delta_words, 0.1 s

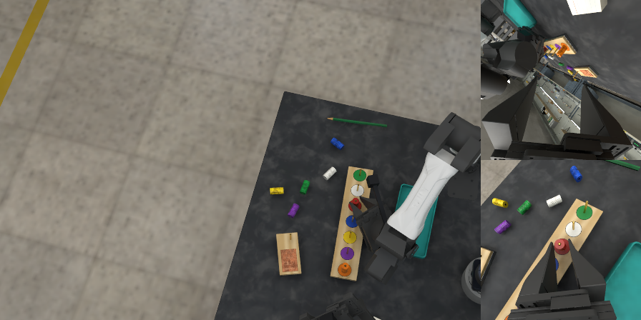R 158 1753 689, -34 72 60, 87 -1 50, 25. L 114 1682 416, -1 50 86, -85 45 -28, 75. Camera 1801, -6 91 42, 100 7 0

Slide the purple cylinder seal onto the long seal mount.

R right 1 up 15 near 3 tipnear 2 cw 1 L right 0 tipaway 0
